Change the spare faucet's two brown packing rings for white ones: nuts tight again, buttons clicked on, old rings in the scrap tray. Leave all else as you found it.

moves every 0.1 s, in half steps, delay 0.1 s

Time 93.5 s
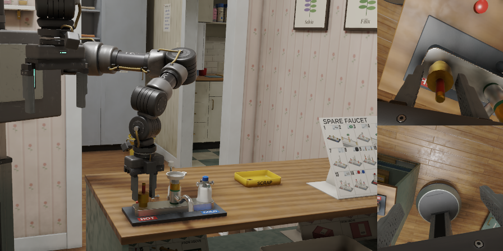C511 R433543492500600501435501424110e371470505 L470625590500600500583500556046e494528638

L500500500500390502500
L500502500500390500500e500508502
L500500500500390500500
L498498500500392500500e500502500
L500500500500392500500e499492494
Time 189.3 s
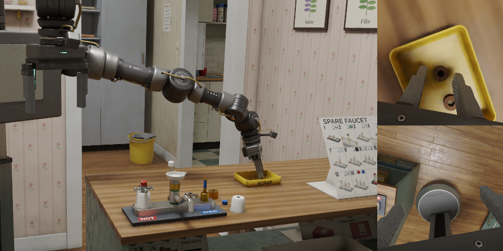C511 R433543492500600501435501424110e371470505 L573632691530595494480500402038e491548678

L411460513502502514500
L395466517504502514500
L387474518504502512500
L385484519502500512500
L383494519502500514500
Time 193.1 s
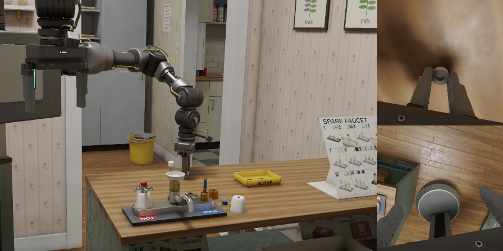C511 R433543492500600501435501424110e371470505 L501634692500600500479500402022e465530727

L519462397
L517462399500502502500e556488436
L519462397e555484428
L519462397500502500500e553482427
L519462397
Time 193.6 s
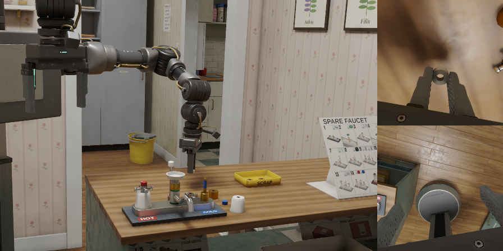C511 R433543492500600501435501424110e371470505 L506624664500600500478500403022e479528711

L519462395500502500500
L517464397
L517462397498502500500
L519462397
L519462397500502500500e526466406
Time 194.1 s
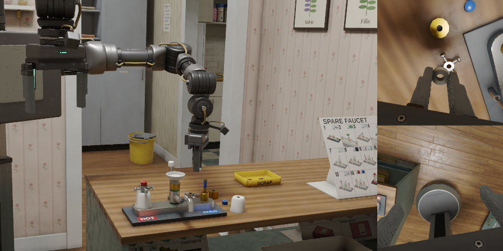C511 R433543492500600501435501424110e371470505 L511614637500600500476500403022e490524689

L517466399e521460398
L518470403500502498500e514468407
L514478422
L510488448
L505494475
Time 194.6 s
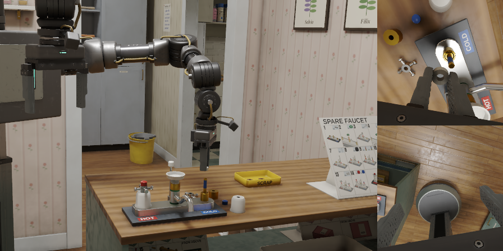C511 R433543491500600501435501424110e371470505 L516606612500600500475500403022e495517665

hold
hold
hold
L498510500
L498522502
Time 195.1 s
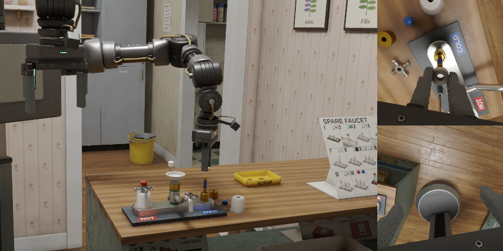C511 R433543492500600501435501424110e371470505 L516606609500600500475500403022e495516662

L498526502
L500522502
L500518500
L500512498
L500510498
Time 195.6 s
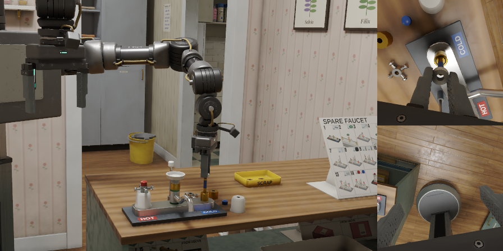C511 R433543492500600501435501424110e371470505 L516611609500600500475500403022e495520661

L500510500
L500508502
hold
hold
hold
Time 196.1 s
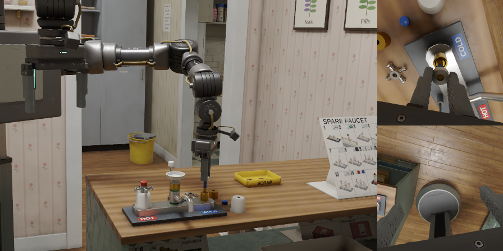C511 R433543492500600501435501424110e371470505 L516614609500600500475500403022e495521661

L498512498
L498526498
L500536500
L500540500
L500534500
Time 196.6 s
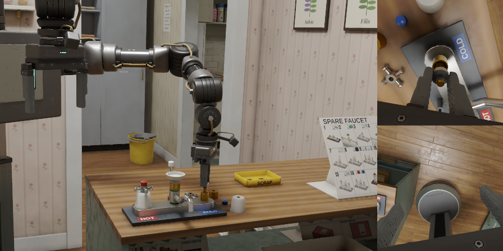C511 R433543492500600501435501424110e371470505 L516619609500600500475500403022e496524660

L500522500
L500512500
L498508500500500500516
hold
hold
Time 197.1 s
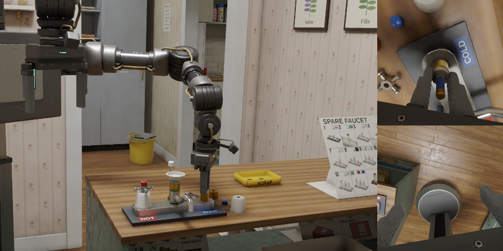C511 R433543492500600501435501424110e371470505 L516624609500600500475500403022e496527659

hold
hold
L500498500
hold
hold
hold
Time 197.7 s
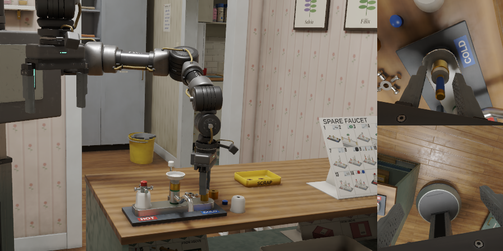C511 R433543492500600501435501424110e371470505 L516624609500600500475500403038e496527659

Re500500500 L500480500e500482500
L500458500500502500500
L498430500500506500500
L499416504500510500508
L505428522500514502500
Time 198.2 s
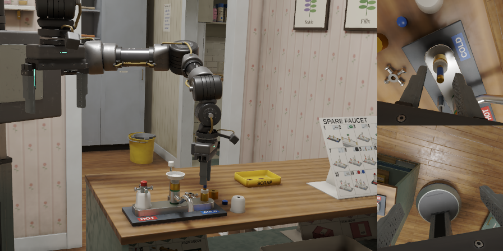C511 R433543492500600501435501424110e371470505 L516616609500600500473500404038e496522661

L512456545502514502500
L521490570502514500500
L525520582500514500500e492502562
L522550580500512500500
L519566570500512500500
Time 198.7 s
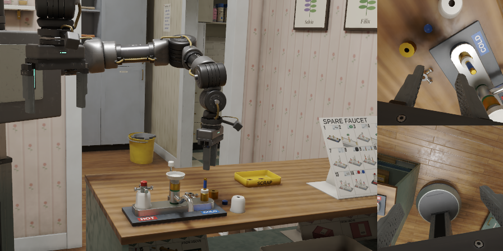C511 R433543492500600501435501424110e371470505 L520608622500600500461500408046e494517672

L518574562500514500500
L518576558500514500500
L512560547500514500500
L508540533500512500500
L504518516
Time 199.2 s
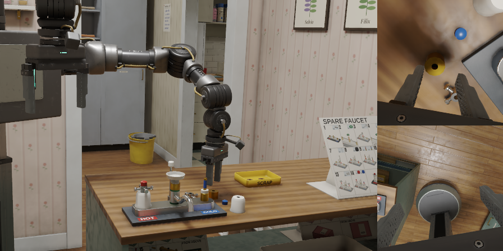C511 R433543492500600501435501424110e371470505 L525627639499600500449499414046e493526680

L501506504500502498500
hold
hold
L498518500500506500500
L498536500500510500500
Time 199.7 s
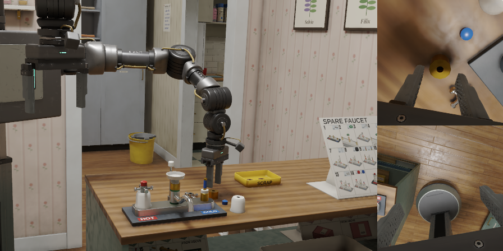C511 R433543492500600501435501424110e371470505 L525628640500600500447500415046e492527681

L500542500502508500500
L500534500
L500520498
L500508498
hold
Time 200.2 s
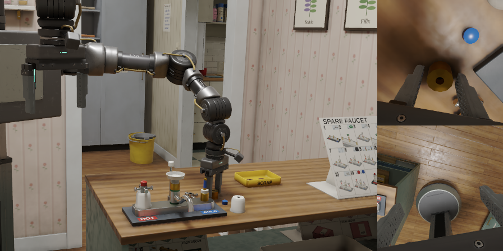C511 R433543492500600501435501424110e371470505 L525637640500600501443500418046e493532678

hold
L500500500498500500477
hold
L500500500500500500500
hold
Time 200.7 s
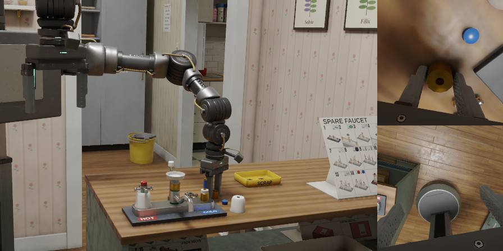C511 R433543492500600501435501424110e371470505 L525637640500600500443500418033e493532679

hold
hold
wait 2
L498482496500494500500e502486500
L496462488500490500500e500476502
L492440473500486500500e504468498
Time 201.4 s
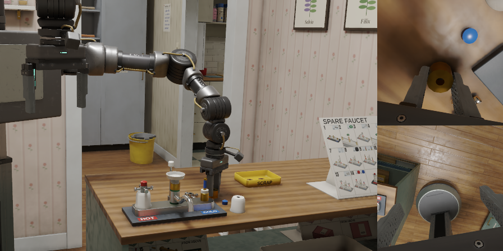C511 R433543492500600501435501424110e371470505 L525636639500600500444500417032e493531678

L487424459500486500500
L485416449500488500500
L483416446500488502500
L484420441500486502500
L482430442502486500500
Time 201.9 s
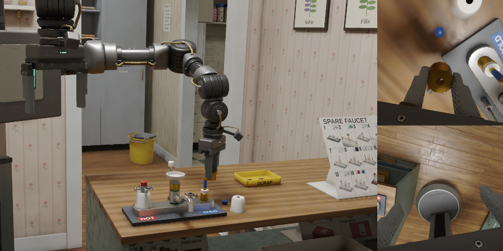C511 R433543492500600501435501424110e371470505 L521615627500600500456500410032e494522676

L481448432500486500500e506470449
L478466424500486500500e506478439
L482482436500486500500e505490445
L486492453500488500500e503498461
L493496477e501502480
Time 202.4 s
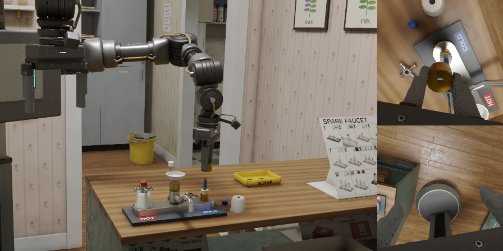C511 R433543491500600501435501424110e371470505 L517605610500600500467501405032e495515664

Le499498496
L500500502
hold
L500502500
L500520500
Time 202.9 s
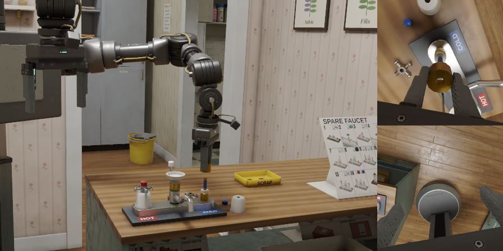C511 R433543492500600501435501424110e371470505 L516604609500600500469500405032e495515661

L500540500
L498548500
L500542502
L500528500
L498516500
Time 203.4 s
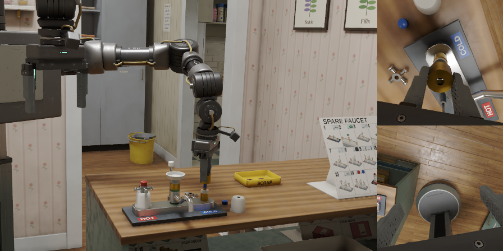C511 R433543492500600501435501424110e371470505 L516613609500600500469500405032e495521660

L498510498
L500510500
hold
hold
hold
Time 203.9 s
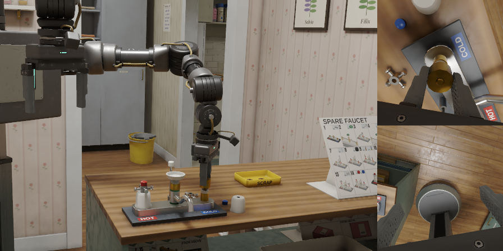C511 R433543492500600501435501424110e371470505 L516617609500600500469500405032e496523660

hold
L498508500
L500518500
L500522500
L500518500
L500514500
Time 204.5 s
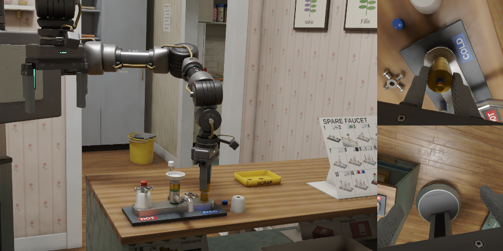C511 R433543492500600501435501424110e371470505 L516621609500600500469500405032e496525659

L500512500
L500512500
L498514500500498500500
hold
hold
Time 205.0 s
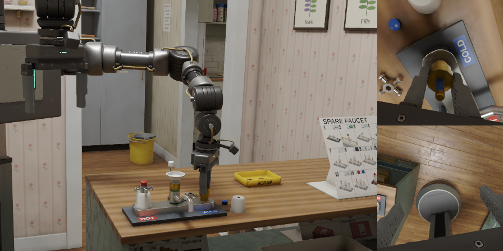C511 R433543492500600501435501424110e371470505 L516624609500600500469500405032e496527659

L498502500500546500500e497488494
L498502500500592500500
L498502500500610500500
L498502500500612500500e498480488
L498502500500614500500
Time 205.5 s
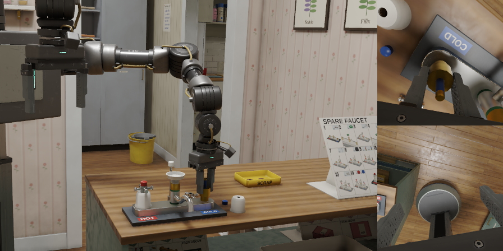C511 R433543492500600501435501424110e371470505 L516624609500600500427500432032e496525658

L498502500502612500500e501496496
L498502500502610500500
L498502500500612500500e500500500
L498502500500612500500
L498502500502610500500e500508498
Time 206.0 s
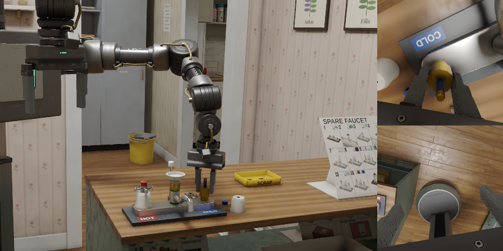C511 R433543492500600501435501424110e371470504 L516624609500600500407500538032e496522656

L498502500502610500500
L498502500500612500500e500504500
L498502500500612500500
L498502500500612500500e500502500
L498502500500612500500
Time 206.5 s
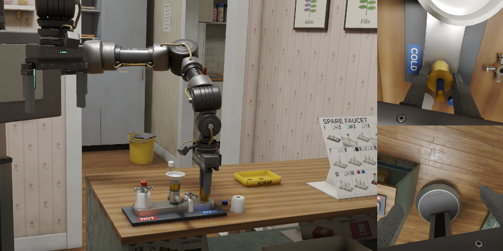C511 R433543492500600501435501424110e371470505 L516624609500600500483500599032e496522656

L498502500500612498500e501502504
L498502500500612498500
L498502500500612500500e500504502
L498502500500610500500
L498502500500612500500e500500500
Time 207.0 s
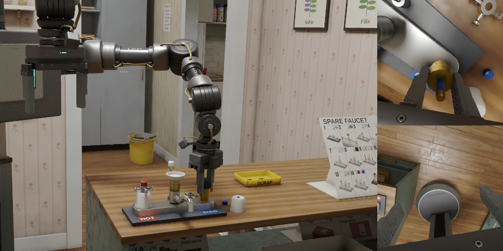C511 R433543492500600501435501424110e371470504 L516624609500600500575500566032e496522656

L498502500500612500500e500504502
L498502500500612500500
L498502500500612500500e500504500
L498502500500612500500
L498502500500612498500e501506504
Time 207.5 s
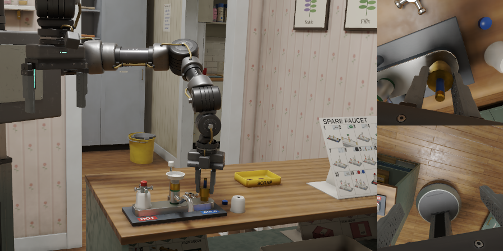C511 R433543492500600501435501424110e371470505 L516624609500600500596500470032e496522656

L498502500500606498500
L498502500500568500500
L498502500500530500514
L498502500500508500500
L498502500500504500500
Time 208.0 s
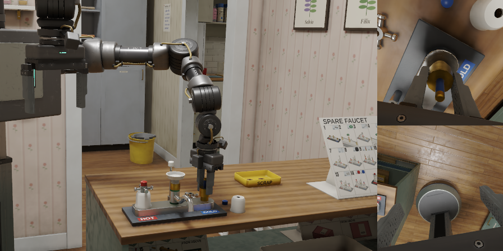C511 R433543492500600501435501424110e371470504 L516624609500600500560500420032e496521656

L500502500
hold
hold
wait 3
L500500500500454500500
L500500500500410500500
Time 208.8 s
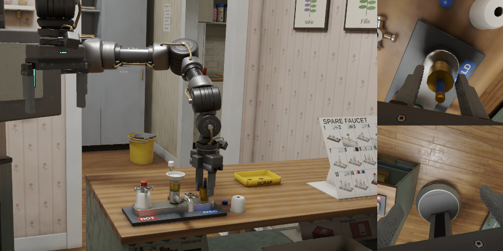C511 R433543492500600501435501424110e371469504 L516625609500600500559500419046e496521656

L500500500500392500500
L500498500500392500500
L500500500500390500500
L500500500500390500500
L498500500500392500500
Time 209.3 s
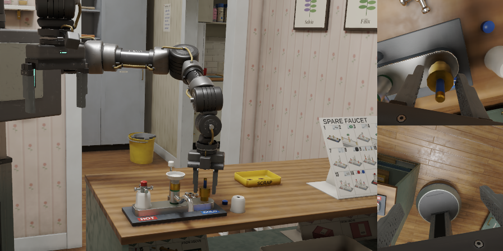C511 R433543492500600501435501424110e371469504 L516625609500600500600500497046e496526658

L498498500500392500500e499508506
L500500500500390500500
L500500500500390498500
L500500500500390500500
L500500500500390500500
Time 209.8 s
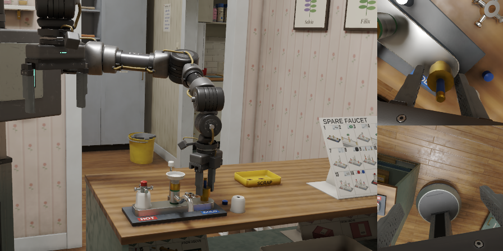C511 R433543492500600501435501424110e371469504 L516625609500600500556500583046e495530660

L500500500500392500500
L500498500500392500500e500506500
L498498500500390500500e500498500
L498498498500392500500
L500500500500392500500e500494498
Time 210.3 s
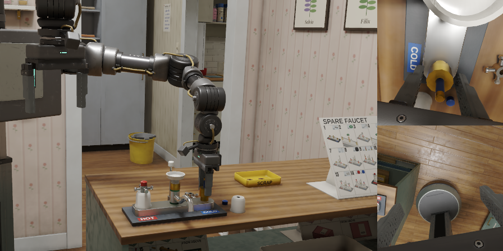C511 R433543492500600501435501424110e371470504 L516624609500600500461500592046e495533661

L500500500500392500500
L500498498500392500500e500500498
L498500500500390500500e498498502
L500500500498390500500
L500500500498390500500e500500502
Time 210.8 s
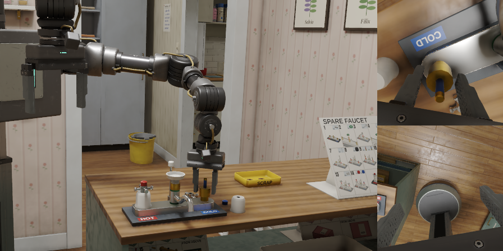C511 R433543492500600501435501424110e371470504 L516624609500600500404500527046e495533660

L500500502500392502500e501496496
L500498500500392500500
L498500500500392500500e500498500
L498500500500398500500
L500498498500432500500
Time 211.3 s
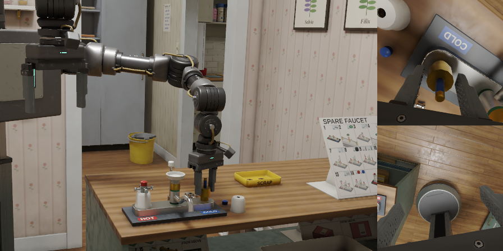C511 R433543492500600501435501424110e371469504 L516625609500600500432500426046e495533660

L500500500500470500477
L500498500498492500500
L500500502500496500500
hold
L500500500
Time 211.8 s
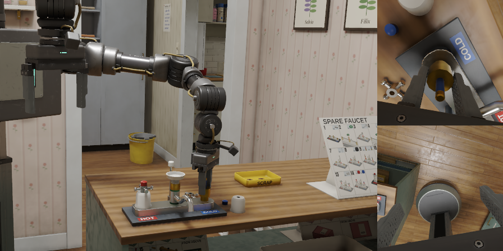C511 R433543492500600501435501424110e371469504 L516624609500600500460500409033e495534661

hold
hold
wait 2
L500500500500544500500e503486494
L500500500500590500500
L500500500500610500500
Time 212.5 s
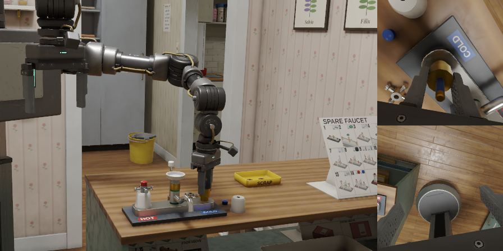C511 R433543492500600501435501424110e371469504 L516624609500600500450500413032e495533660

L500500500500608500500
L500500500500610500500
L500500500500608500500e501478492
L500500498500608500500
L498500498500608500500
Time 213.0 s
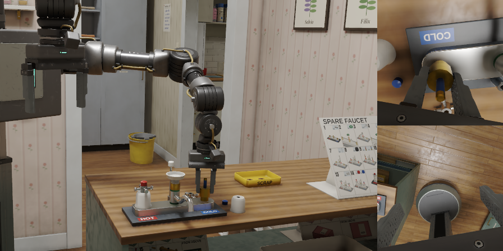C511 R433543492500600501435501424110e371470504 L516624609500600500400500505032e496529659

L498500498500610498500
L498500500500610498500
L498500500500610498500e501480490
Re500500500 L498500500500610498500
L498500498500608498500e499482490
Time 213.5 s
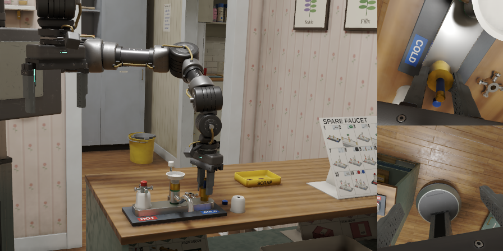C511 R433543492500600501435501424110e371469504 L516624609500600500451500587032e496524657

L498500500500608500500e499490494
L498500500500608500500
L498500500500610500500e500504502
L498500500500610500500
L498500500500608500500e500500500
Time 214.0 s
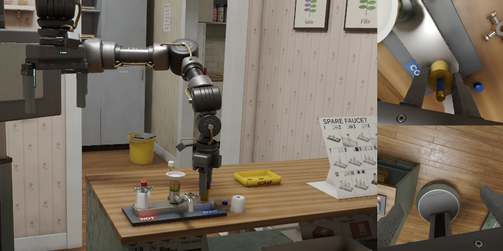C511 R433543491500600501435501424110e371469504 L516624609500600500547500588032e496522656

L498500500500608500500e500504502
L498500500500608500500
L498500500500610500500e500500500
L498500500500610500500e500504502
L498500500500610500500
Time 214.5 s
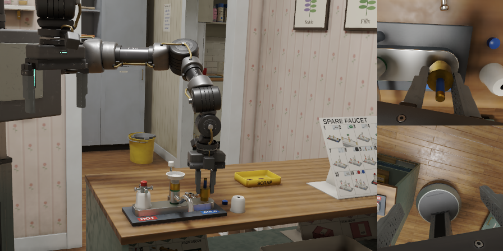C511 R433543492500600501435501424110e371470504 L516625608500600500600500509032e496521656

L498500500500610500500e500500498
L498500500500610500500e500506502
L500500500500602500500
L500500500500568500500
L500500500500530500514
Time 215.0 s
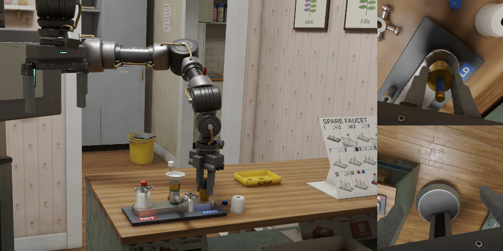C511 R433543492500600501435501424110e371469504 L516625609500600500565500424032e496522656

hold
L500500500500504500500
hold
hold
hold
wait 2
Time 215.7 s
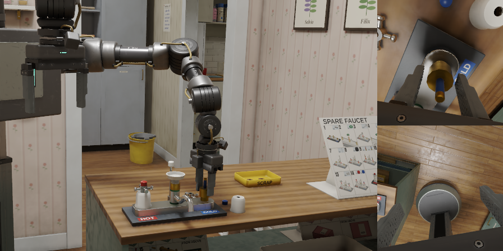C511 R433543492500600501435501424110e371469504 L516625609500600500559500419046e496521655

L500500500500454500500
L500500500500410500500
L498500502500394500500
L500500502500392500500
L500500500500390500500
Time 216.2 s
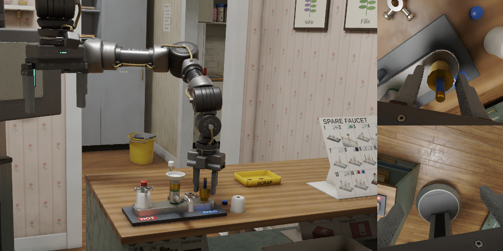C511 R433543492500600501435501424110e371469504 L516625609500600500595500468046e496524657

L500500500500392500500
L498500500500392500500e501514506
L500500500500390500500
L500500500500392500500
L500500500500390500500
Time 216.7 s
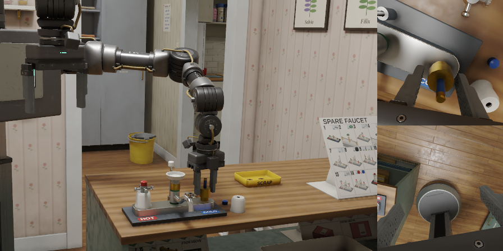C511 R433543492500600501435501424110e371470504 L516625609500600500578500563046e496529659

L498500500500392500500
L500498500500392500500e500512502
L500500500500392500500
L500500498500390500500
L498500500500390500500e500502500
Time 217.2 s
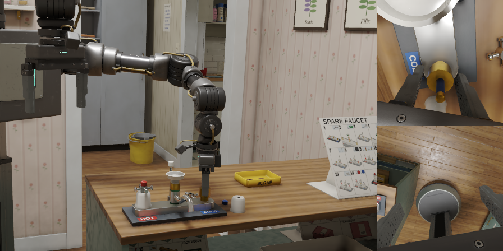C511 R433543492500600501435501424110e371470504 L516625609500600500490500600046e495533660

L500500500500392500500
L500498500500390500500e501498496
L498500500500390500500e501494496
L500498498500392500500
L500500500500390500500e498500502
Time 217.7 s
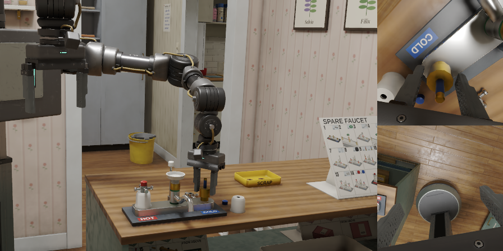C511 R433543492500600501435501424110e371469504 L516625608500600500411500545046e495533660

L498500502500390500500e502498498
L500498500500392500500
L500500500500392502500e498496500
L500500500498390500500
L500500498500390500500e498504502
